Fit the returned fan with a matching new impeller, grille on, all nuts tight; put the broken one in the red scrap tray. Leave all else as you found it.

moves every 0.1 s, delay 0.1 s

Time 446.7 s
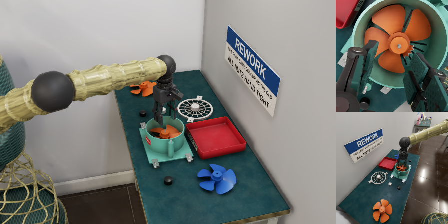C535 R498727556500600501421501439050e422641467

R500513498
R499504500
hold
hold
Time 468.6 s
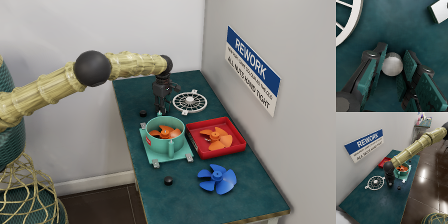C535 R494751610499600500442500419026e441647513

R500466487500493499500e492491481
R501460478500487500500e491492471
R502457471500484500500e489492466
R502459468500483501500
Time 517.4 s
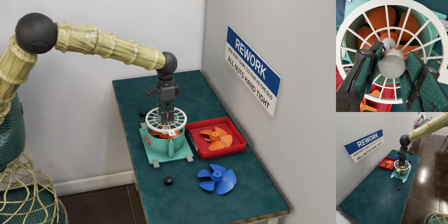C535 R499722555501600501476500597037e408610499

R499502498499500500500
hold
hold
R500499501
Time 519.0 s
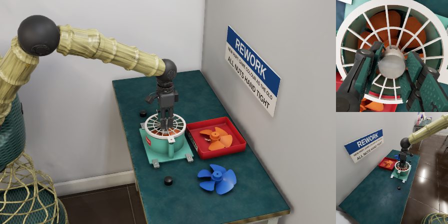C535 R498728553500600500475500597037e409612498

R500504500
R500505500
R500505500
R500504501
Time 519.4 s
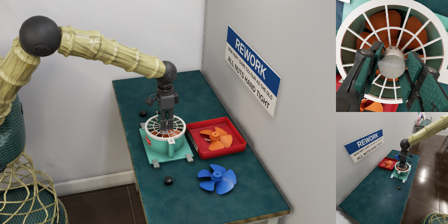C535 R498730553500600500475500597037e410613499

R500499500
hold
hold
hold
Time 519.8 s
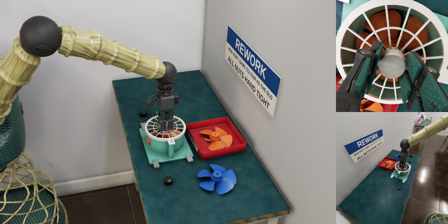C535 R498731553500600500475500597037e410613499

hold
hold
R500500501500500500519
hold
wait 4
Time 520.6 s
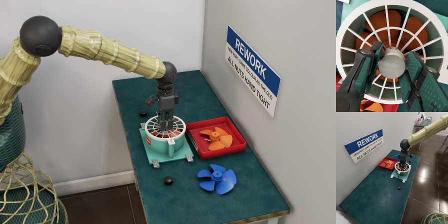C535 R498731553500600500475500597039e410613499

R499499500
hold
R500498500
R500491500
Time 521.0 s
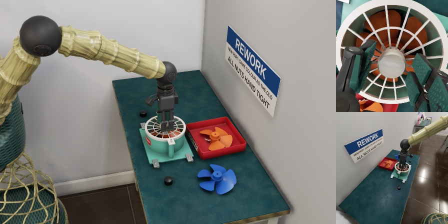C535 R498730553500600500475500597056e410613499

R499482501500499499500
R496476506500496499500
R492477514500492500494
R486488527500481500500
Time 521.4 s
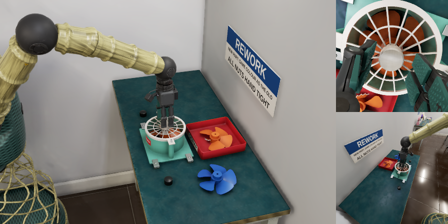C535 R498724554501600500473500596056e407610498

R480499537500469500500e505504497
R476504544500462500500e510508498
R475506545500460500500e511509501
R475509545500460501500
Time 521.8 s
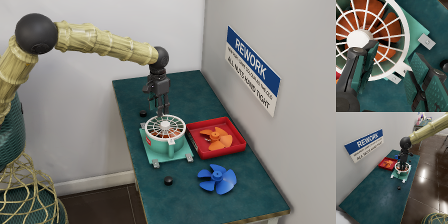C535 R490722569501600500437501578050e408611498

R476511545501461501500
R477518543501461500500
R478525540501460500500e522518510
R480531535500461500500e525522510
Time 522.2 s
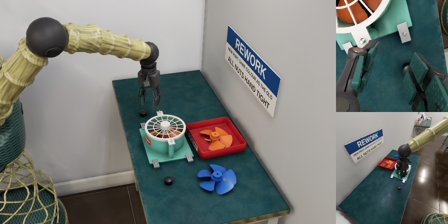C535 R480727588501600500404501529050e415615502

R483535531500463501500
R487530523501470501500
R491521516501478500500
R495510508501489500500
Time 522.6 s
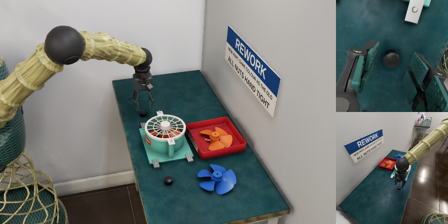C535 R473740601500600500403500476050e425624508

R498504503
hold
R500499500500500500500
hold
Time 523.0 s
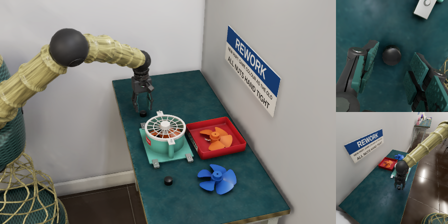C535 R471743603500600500406500466050e426626509

R500500500
R500504500
R500509500
R500514500
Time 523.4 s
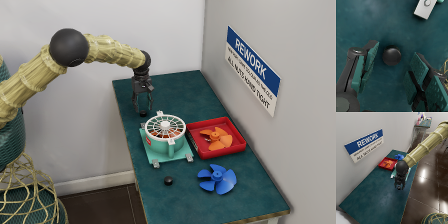C535 R471744603500600500406500466050e427626509

R500515500500500499491
R499513500e505506502
R499510500e505506501
R500507500e503503501
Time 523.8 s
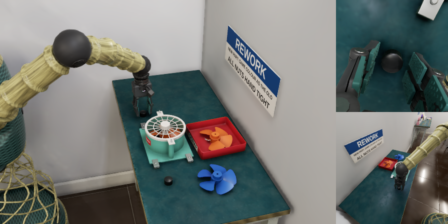C535 R471749603501600500406501466040e428628510

R500503500500500500484
hold
hold
hold
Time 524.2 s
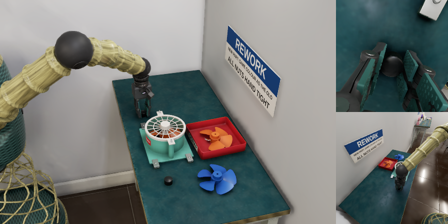C535 R471751603501600500406501466028e429629511

R500499500500500500495
R500490500
R502479498500498500500
R507468492500481500500
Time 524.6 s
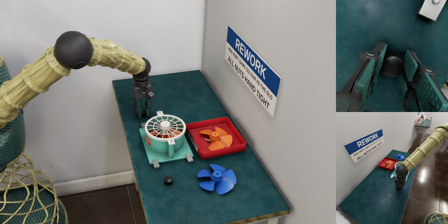C535 R472750603501600500406501466028e429629510

R512462485500461500500
R515462480500451501500e503517459
R516464480499450500500e504519462
R518470479499451500500
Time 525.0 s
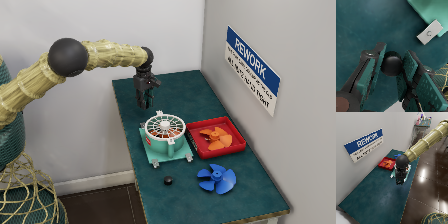C535 R476735597500600501432501426028e428631497

R520475477499452500500
R522484474500453500500
R524492471500454500500e505524473
R522499473500459500500e506525476
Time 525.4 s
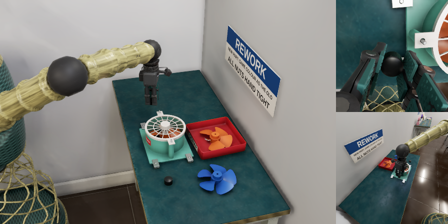C535 R484724587501600500497500400028e429639484

R516505480499472500500e505518485
R509506489499483500500
R503504497
R500500500
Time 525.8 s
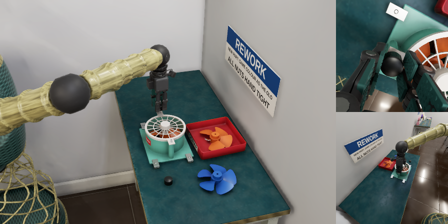C535 R492725578500600500541500409028e431647476

hold
hold
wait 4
R500502501
R500504501
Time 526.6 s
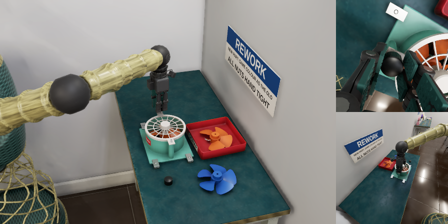C535 R492725578500600500542500409028e431647476

R500504501500502500500
R500504501500506500500
R499504500500511500500
R500506500500515500500
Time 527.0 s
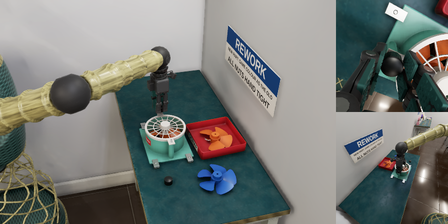C535 R492727578500600500539500408028e431647477

R500508500500517500500
R500509501500520500500
R501504502500528499500e498495503
R500503501500538499500
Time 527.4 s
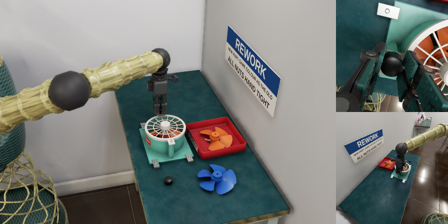C535 R492728578500600500514500401028e431645478

R500503501500547499500
R500503501500553499500
R500503502500555499500e492482512
R500503502500556500500
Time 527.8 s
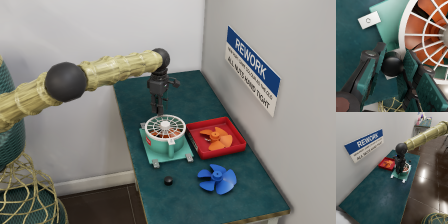C535 R492729578500600500451500413028e428639482

R500503502500556500500
R500503502500557499500e490477519
R500503502500557499500
R500503502500556500500
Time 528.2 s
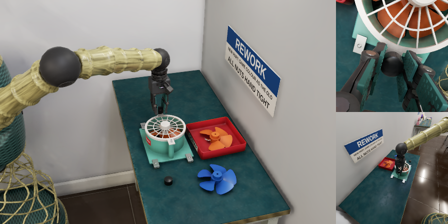C535 R492729578500600500403500477028e424630488

R500503502500556500500e487477525
R500503502500556499500
R500503502500556500500e486478530
R500503503500556500500
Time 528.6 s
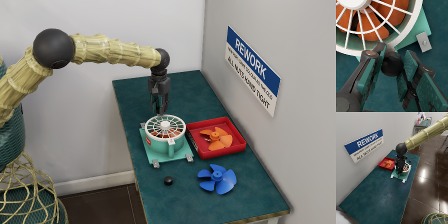C535 R492729578500600500417500556028e418620498

R500503503500556500500e485479536
R500503503500556500500
R500503503500556500500e485482540
R500503503500556500500
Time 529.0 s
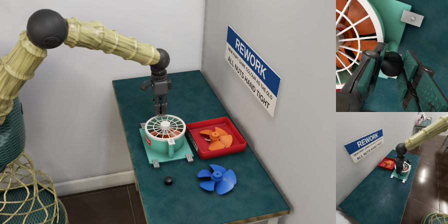C535 R492729578500600500485500599028e411611513

R500503503500556500500e485487543
R500503503500556500500
R500503503500556500500
R500503503500556500500e485494547
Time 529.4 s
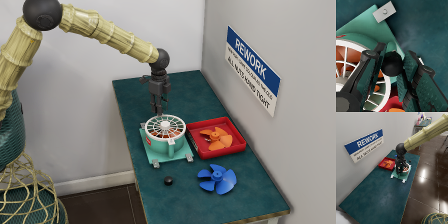C535 R492729577500600500563500578028e404604530

R500503504500556500500
R500503504500556500500e486500547
R500503504500556500500e487502546
R500503504500556500500e487505547
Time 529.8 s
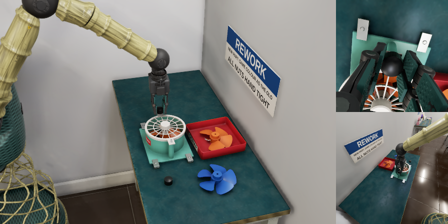C535 R492729577500600500600500507028e398603550

R500503504500556500500e487508549
R500503504500555500500e488510547
R499503504500546500500
R499503504500536500500
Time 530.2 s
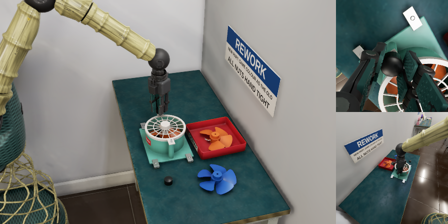C535 R492729577500600500573500431028e392605569

R499503504500521500500
hold
hold
hold
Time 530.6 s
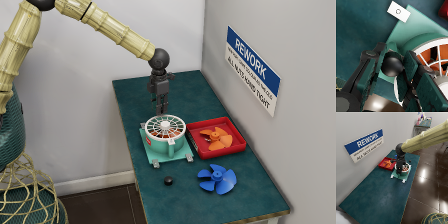C535 R492729577500600500546500411028e390608577

R500503505501500500511
hold
hold
hold
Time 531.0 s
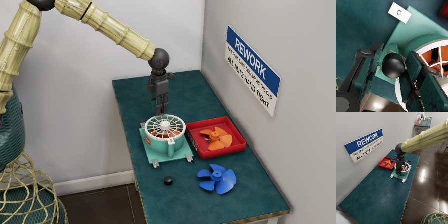C535 R492730578500600500546500411039e391608577

R499500500500498500500
R499500500500487500500
R499499500500473500500
R500499500500459500500
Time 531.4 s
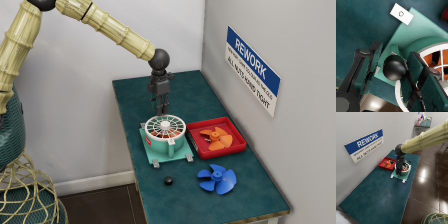C535 R492730578500600500552500415039e391607576

R500500500500449500500e512490456
R500500500500446500500
R500499499500445500500
R500499500500445500500
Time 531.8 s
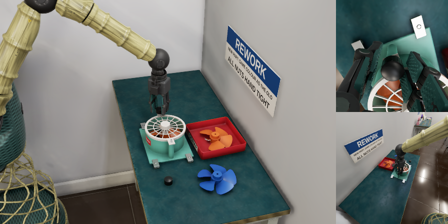C535 R492730578500600500595499469039e395604560

R500500500500445501500e517500451
R500500499500446501500
R500500499501445500500
R499500501500444500500e516508453
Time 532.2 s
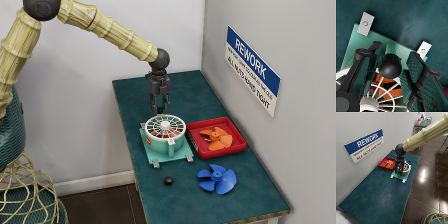C535 R492730578500600500588500548039e401603540

R499500501500445500500
R500500499500446500500
R500500499500446500500
R500500500500445500500e518519459
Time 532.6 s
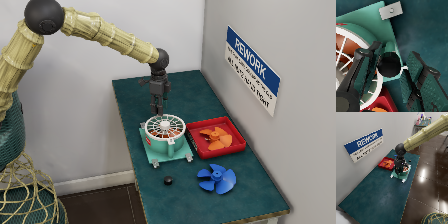C535 R492730578501600500524500597039e408607521

R500500501500445501500
R500501500500444501500
R500500500500444500500e516522466
R499499500500445500500
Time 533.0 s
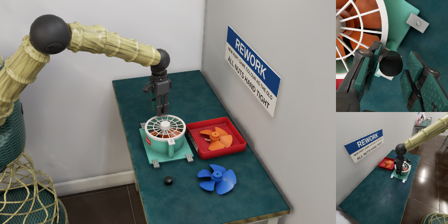C535 R492730578500600500445500584039e415616505

R500500500500446500500e515524471
R500501500500446500500
R500501500500445500500
R499499500500445500500e513524478
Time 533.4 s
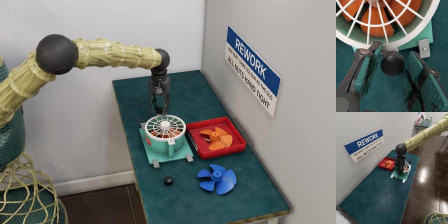C535 R492730578500600500401500517039e422626493

R499499501500445500500
R500501500500444500500
R500501500500444500500e510523485
R499500500500445501500
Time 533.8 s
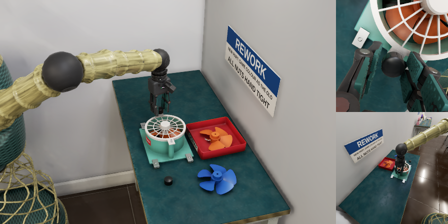C535 R492729578501600500421501439039e426635484

R500499500500445501500e509522487
R500500501500445500500
R500500501500447500500
R499499501500454500500e506515492
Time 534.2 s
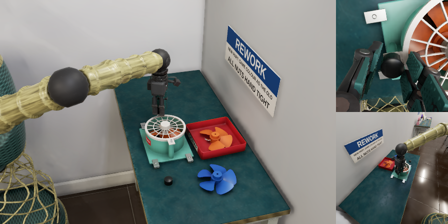C535 R492729578500600500491500400039e430644479

R499500500500465500500
R500501500500481500500
R500500500500493500500
R499499501
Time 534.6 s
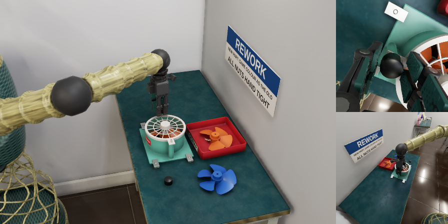C535 R492729578500600500542500409039e432649477

R499499501500500500487
hold
hold
hold
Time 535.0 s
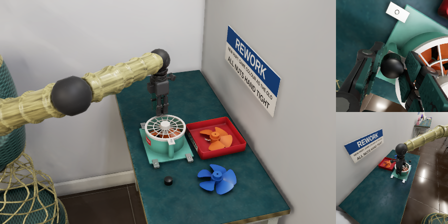C535 R492729578500600500543500410029e432649476

R499500501500503500495
R499500501500514500500
R499500501500527500500e497493503
R499500501500541500500
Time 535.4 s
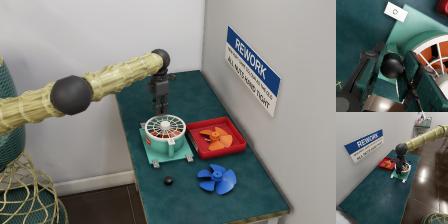C535 R492729578500600500535500406029e432648477

R499500501500550500500e494486507
R499500501500553500500
R499500502500554500500
R499500502500555500500e492480512
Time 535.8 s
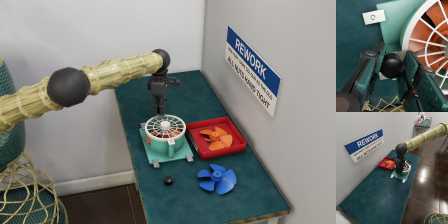C535 R492729578500600500469500405029e429642480

R499500502500556499500
R499500502500557500500
R500500503500557500500e489478518
R500500503500558500500
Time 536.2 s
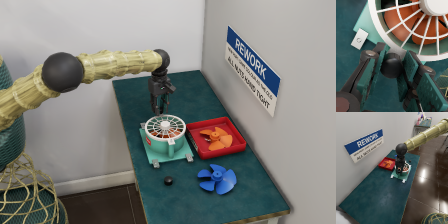C535 R492729578500600500410500457029e425633486

R500500503500558500500e488477522
R500500503500557499500
R500499503500557499500
R501499503500557500500e486477529
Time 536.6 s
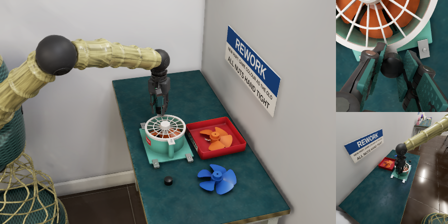C535 R492730578500600500408500539028e420623495

R501499503500556500500
R501499503500557499500
R501499503500558499500e483478538
R501499503500558499500
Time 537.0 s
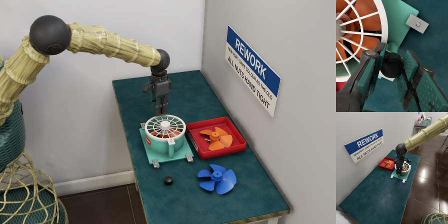C535 R492730578500600500467500594028e414613508

R501499503500557499500
R501499503500557499500e482485544
R501499503500558499500
R501499503500558499500e483490547
